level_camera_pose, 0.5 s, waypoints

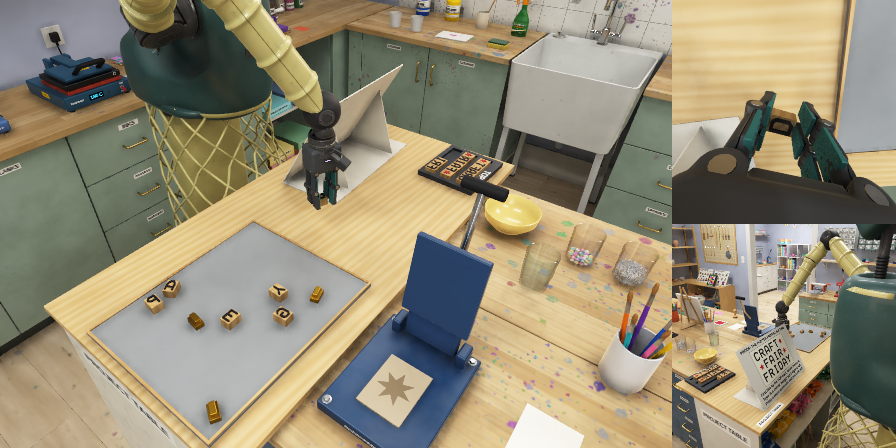R -37 676 969, -2 100 0, -86 -2 -50, 33. Base. Camera 770, 0 62 79, 100 0 0
R491669492498600500414498450033 B500500500

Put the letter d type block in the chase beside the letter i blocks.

R524669510499600500460499408024
